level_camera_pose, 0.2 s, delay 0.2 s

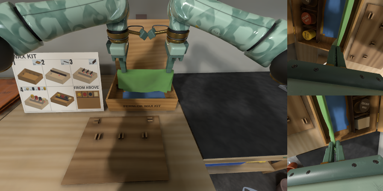R 108 208 404, -1 99 17, 0 -17 99, 7. L -85 208 404, -2 98 17, 0 17 -99, 2. Base. Head 0 42. Camera 436, 0 67 74, 100 0 0
R527552351499599517500483599007 L479552351498598517500517401002 B500500500 E500500

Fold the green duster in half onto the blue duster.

R527553355500598520499480598007 L479553355499598520500520402000
